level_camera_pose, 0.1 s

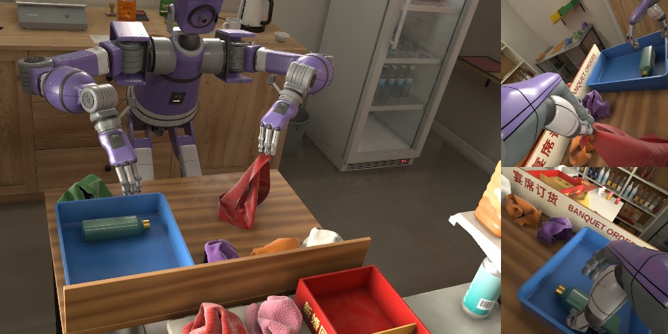R -194 774 1128, 16 98 10, 51 1 -86, 66, tips 15 6 124, 21 87 126, 4 87 125, -12 88 122. L 147 679 1218, -6 99 -13, 45 14 88, 0, tips 13 -41 125, 21 -51 126, 3 -48 126, -12 -47 121. Base. Camera 927, 8 52 85, 99 -16 0
R451693532516598510551501414066t500500500i500500500m500500500r500500500 L537670554494599487545514588000t500500500i500500500m500500500r500500500 B500500500

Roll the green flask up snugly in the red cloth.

R456692540521597515555500417067 L534661556491598483546520587000t503482494i499511496m502505497r500499500
